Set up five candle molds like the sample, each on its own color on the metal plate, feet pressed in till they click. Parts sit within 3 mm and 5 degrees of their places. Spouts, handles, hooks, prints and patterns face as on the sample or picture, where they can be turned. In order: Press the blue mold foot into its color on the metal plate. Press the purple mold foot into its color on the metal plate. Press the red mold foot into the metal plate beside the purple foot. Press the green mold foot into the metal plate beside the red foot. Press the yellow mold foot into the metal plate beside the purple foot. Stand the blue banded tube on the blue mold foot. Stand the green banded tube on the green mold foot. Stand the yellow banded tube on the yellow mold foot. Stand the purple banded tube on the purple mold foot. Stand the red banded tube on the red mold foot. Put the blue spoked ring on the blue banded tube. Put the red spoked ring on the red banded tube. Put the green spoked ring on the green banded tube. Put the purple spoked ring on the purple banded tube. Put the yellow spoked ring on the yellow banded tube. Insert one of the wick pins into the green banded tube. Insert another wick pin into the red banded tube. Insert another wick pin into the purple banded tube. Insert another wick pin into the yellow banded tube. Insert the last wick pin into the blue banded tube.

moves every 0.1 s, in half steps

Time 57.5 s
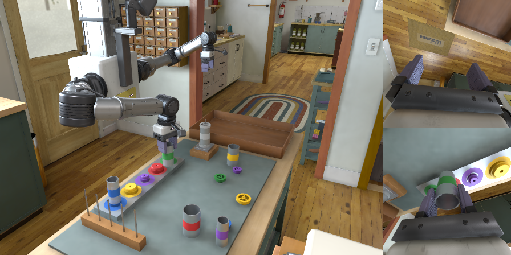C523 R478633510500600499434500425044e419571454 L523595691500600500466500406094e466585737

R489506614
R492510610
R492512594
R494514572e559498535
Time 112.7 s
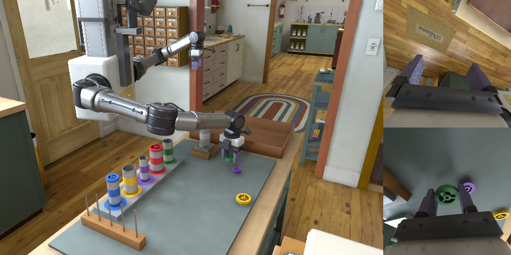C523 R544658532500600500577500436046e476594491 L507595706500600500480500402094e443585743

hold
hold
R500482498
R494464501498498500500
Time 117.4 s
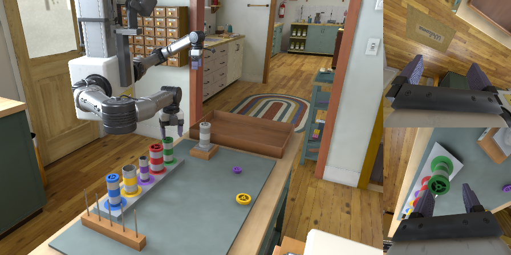C523 R482630534500600500595500532061e447579460 L507595706500600500480500402094e443585743

R597490483
R602510483e534500524
R605522481
R603526481500500498497
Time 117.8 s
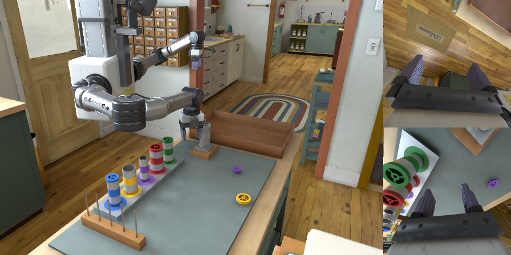C523 R501632531499600500595501531058e454579465 L507595706500600500480500402094e443585743

R601532481
R600536483
R601540481
R599544481
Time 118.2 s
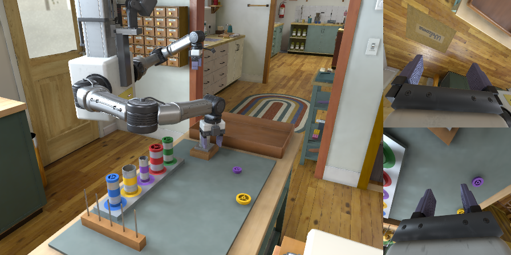C523 R525640527499600501595501531055e462584472 L507595706500600500480500402094e443585743

R597548483
R594552484
R590556484
R576556486
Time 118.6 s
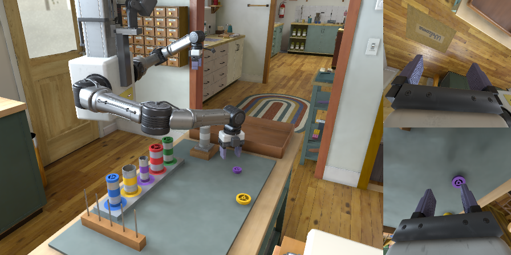C523 R542649524499600501595500531055e472591484 L507595706500600500480500402094e443585743

R555554490498502500500
R533542494
R514530498498500498500
R504518498
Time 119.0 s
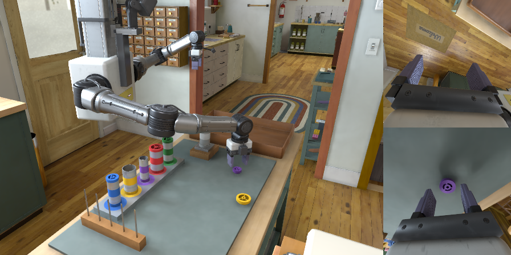C523 R550658522499600500595501530055e476596492 L507595706500600500480500402094e443585743

R500510500
R500504500
hold
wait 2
R500510502
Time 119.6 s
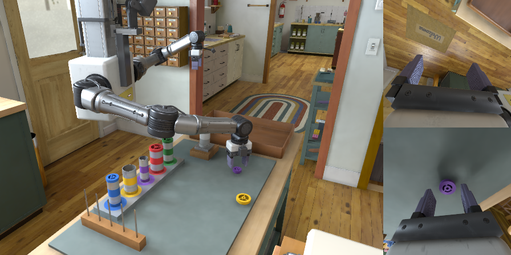C523 R550659522500600500595500530055e476597492 L507595706500600500480500402094e443585743

R500522502
R500530502
R500530500500500500477
R500524500
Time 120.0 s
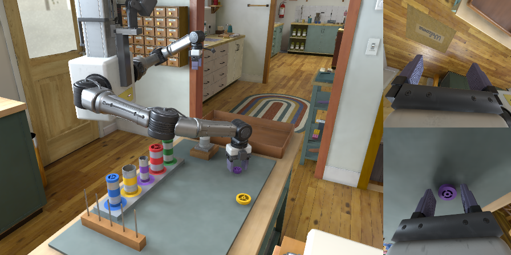C523 R550665522500600500595500530055e477600493 L507595706500600500480500402094e443585743

R500516500
hold
hold
hold
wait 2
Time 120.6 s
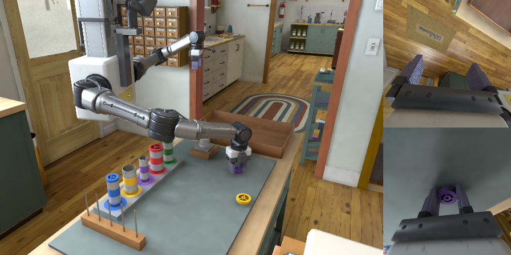C523 R550666522500600500595500530037e477601493 L507595706500600500480500402094e443585743

R500480500
R492460499e498470486
R465440490500498500500
R432436480500496500500
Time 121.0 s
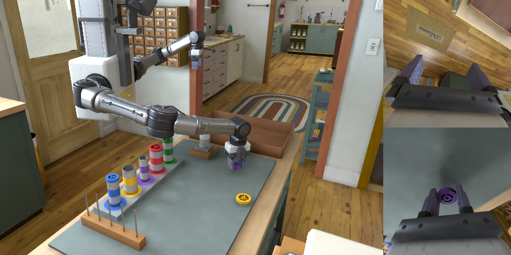C523 R549661522500600500595500530037e475595489 L507595706500600500480500402094e443585743

R408438476
R398442475502496502500
R396448476502494502500
R394452474500494502500
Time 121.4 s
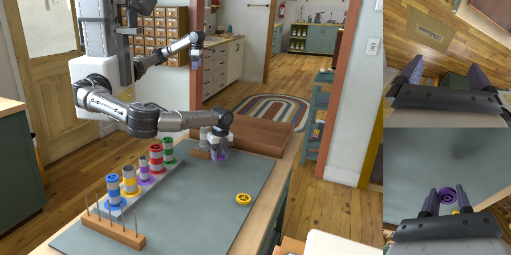C523 R530648517500600500594500534037e461588471 L507595706500600500480500402094e443585743

R394454474500496502500
R394456474500496502500
R392458474500494502500
R390462474500494502500e411480448
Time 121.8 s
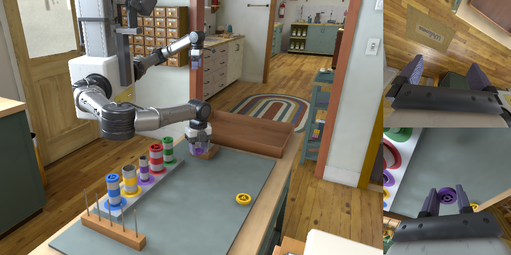C523 R505637511500600500593500538037e444583457 L507595706500600500480500402094e443585743

R390464472502494502500e405482451
R390466472e402490457
R390470474500494502500e398496460
R388474473500494500500e393502468
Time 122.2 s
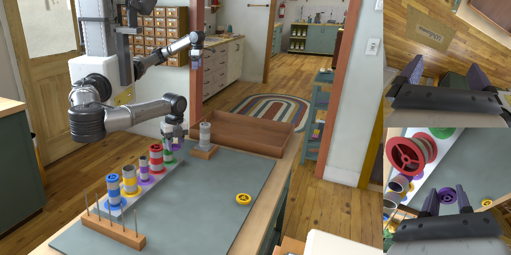C523 R483630505500600500591500541037e424581448 L507595706500600500480500402094e443585743

R386482473500494502500e388506473
R388490472500494502500e385510481
R406508477
R430524482500498502500
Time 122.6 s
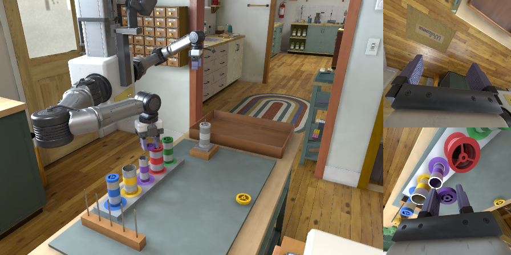C523 R463628500500600500589500545037e401583444 L507595706500600500480500402094e443585743

R459530489500498502500
R484524496
R498514500
R502508500
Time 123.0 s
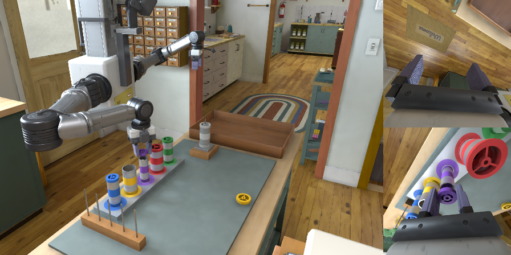C523 R455633498500600500589500546037e395585443 L507595706500600500480500402094e443585743

hold
hold
hold
R500506500
R500514500
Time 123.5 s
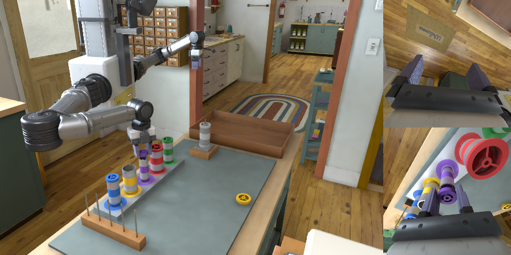C523 R455634498500600500589500545037e395585443 L507595706500600500480500402094e443585743

R500518500
R500516500500500498500
R500512500
R500510500
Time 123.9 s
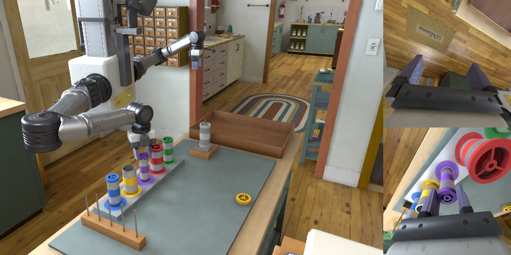C523 R455637498500600500589500545037e395586443 L507595706500600500480500402094e443585743

hold
hold
R500502500500500500514
hold
hold
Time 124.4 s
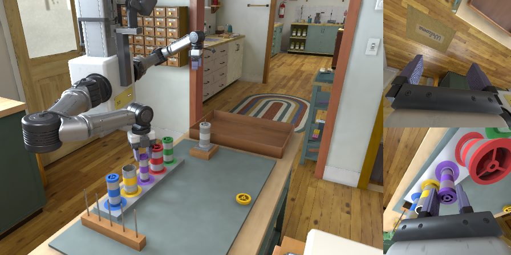C523 R455638498500600500589500545037e395586443 L507595706500600500480500402094e443585743

hold
hold
hold
R500496500
R502480498
